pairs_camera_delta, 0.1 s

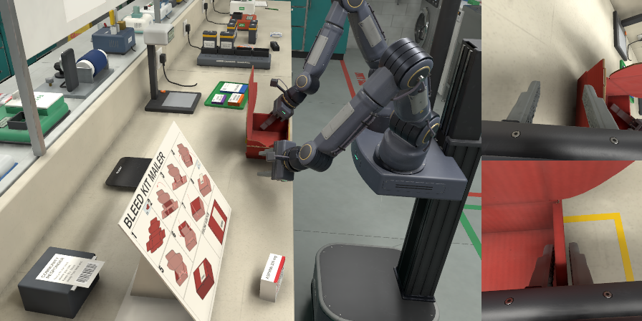R 88 -135 1668, -65 60 46, 10 -53 84, 17. L 66 10 1341, -58 9 81, 9 -98 17, 52. Base. Camera 744, 3 -87 -50

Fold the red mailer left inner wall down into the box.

R: position x=-1 y=+6 z=+1 rotation rx=+0.5 ry=-0.1 rz=+1.3 | L: position x=-1 y=+0 z=+0
